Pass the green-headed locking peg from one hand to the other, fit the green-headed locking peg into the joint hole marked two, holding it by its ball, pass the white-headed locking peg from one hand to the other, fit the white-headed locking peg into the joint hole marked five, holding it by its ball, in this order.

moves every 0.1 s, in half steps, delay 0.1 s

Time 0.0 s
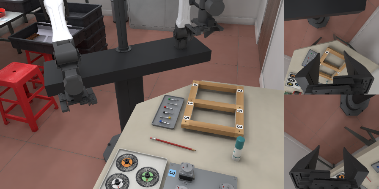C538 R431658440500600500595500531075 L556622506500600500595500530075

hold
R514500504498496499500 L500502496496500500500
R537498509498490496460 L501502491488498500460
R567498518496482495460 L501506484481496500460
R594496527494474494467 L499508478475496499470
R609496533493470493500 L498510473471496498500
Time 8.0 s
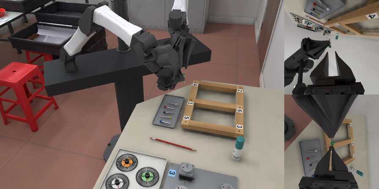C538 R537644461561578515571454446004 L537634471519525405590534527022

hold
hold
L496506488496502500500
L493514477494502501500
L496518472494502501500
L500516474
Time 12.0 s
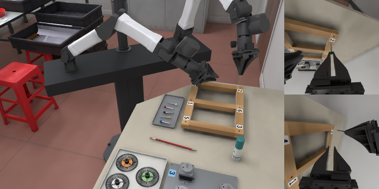C538 R574649467582552477550415483015 L599648470503585447600499504008

R521504504493500496500 L502516501
R512502503497500498500 L502508501
hold
hold
hold
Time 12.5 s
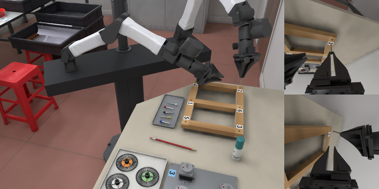C538 R579650469584548474547412488015 L600651470503586449600499503008

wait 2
L504512498502500497500
L507518497501500494500
L508518498
L506512499
hold
L500502500
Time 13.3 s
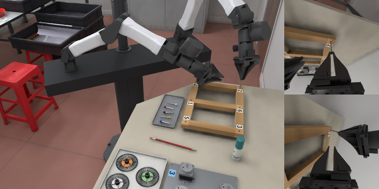C538 R579650468584548474547412488015 L601654470505586449600496503008

hold
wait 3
L500504500
L500508500
L500512500
L500514500
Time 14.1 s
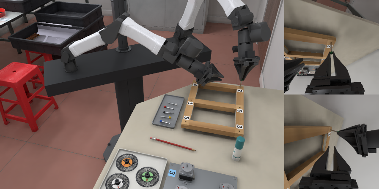C538 R579650469584548474547412488015 L601655470505586449600496503008

L500516500
hold
hold
hold
L499512502
L496520502502500501500
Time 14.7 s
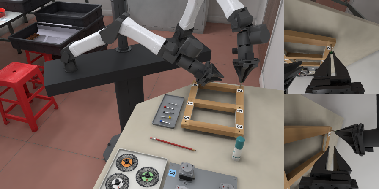C538 R579650469584548474547412488015 L601657470505586449600496503008

L495526508506498501500
L492530516510498504500
L489536521511498505500
L486538527512500507500
L484544530514500508500
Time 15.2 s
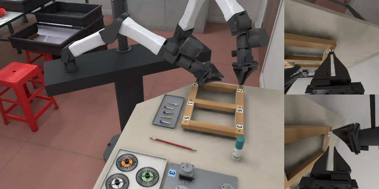C538 R579650469584548474547412488015 L601661470506586450600495504008

L482544533516498508500
L480538537518498509500
L479534541520498510500
hold
L477532540
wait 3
L484524530515500507500
L489516521510500504500
L493510515507500504500
L494508510505500503511
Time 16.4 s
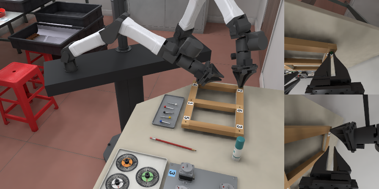C538 R579650469584548474547412488015 L601665470506586450600495504008

L494508510
hold
L494510510
hold
L491510511505500503500
L491510511
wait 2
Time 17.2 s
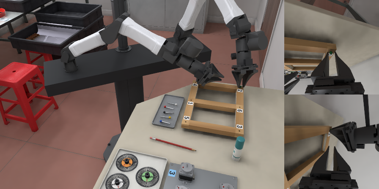C538 R579650469584548474547412488015 L601664470507586449600495504019

R489502498494494506500 L493500512
R477502495489488510504 L492490514505500503503
R464504497485480517500 L490478513504500505500
R455502493481476519500 L490466505502498504500
R450504493479472522500 L482460498501496506500
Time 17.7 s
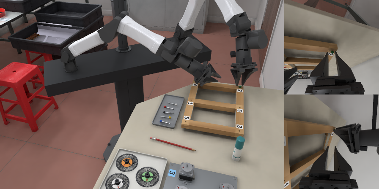C538 R575651468582552478553415499019 L600662471505587451600496504022

R446504492478472524500 L477460495502494508500
R446506492480470525500 L468462492504492512500
R444506491480470525500 L461464487508490514500
R444504491480472525500 L453464485510488518500
R444502491478472524500 L448466482512488519500
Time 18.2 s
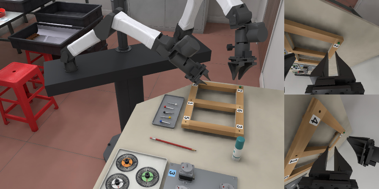C538 R562652466575565486566429526019 L593653469501589454599505510022

R444500491479472522500 L444468484511488521500
R443502490479470522500 L441468485511486521500
R441502489478470524500 L441468485511486521500
R443502490478472524500 L443468481511486521500
R443502493478472524500 L443470481511488521500
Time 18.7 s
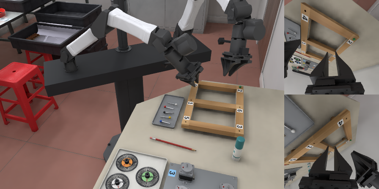C538 R549653463564576490568450553019 L580645465490592461596519522022

R444502491481472523500 L443470481511488521500
R443502490480472525500 L443470481512486522500
R441502489478472524500 L442468483512486522500
R444504489478470524500 L442468483512486522500
R446506488479470522500 L443466481511488521500
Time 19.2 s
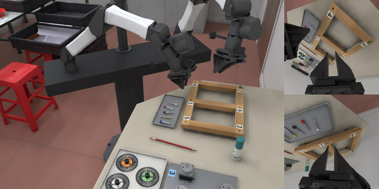C538 R536654461550586489561473574019 L567638461478592468588532534022

R450506490482474522500 L444468480511488521500
R455510489483476520500 L445470482512488519500
R467526489485482517500 L453476485511488516500
R479538492488488511500 L464482490507492511500
R491540492494494506500 L478488493505494508500
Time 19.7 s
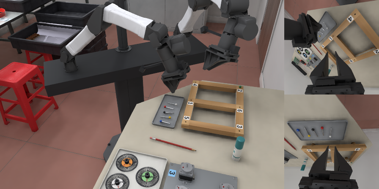C538 R526658459539591485548494587019 L555631456468591473579542545022

R499536494 L488494497
R504526500 L494498499
R502516501 L497500501501500503500
R501508498 L497500501
hold
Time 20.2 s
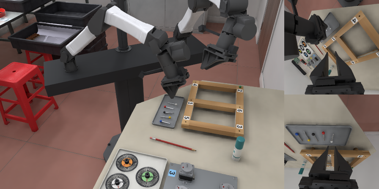C538 R525664458538591485547496588019 L553630456466590473577543547022

hold
hold
hold
R492518502502504501500
R486536503503506499500
R491544504
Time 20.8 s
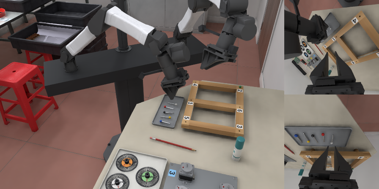C538 R525666458537592485548495588019 L553630456466590473577543547022

R498538499
R504528498
R501524498500502500500
R500516500
R497510501502500501500
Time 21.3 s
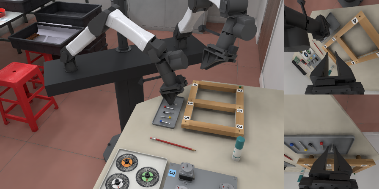C538 R524674459537591484549495587019 L553630456466590473577543547022

R497508501
R497508501501500503481
R497506501
hold
hold
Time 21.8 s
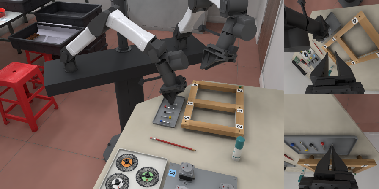C538 R524674458537591484549495587004 L553630456466590473577543547022

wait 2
R494494506
R492480505502500501500
R492462505499500497500 L490500501502498504500
R501448506496498491500 L483500501505496508500
R504444500494498482500 L474502500507492511500
R510444499491496476500 L467502501506492513500
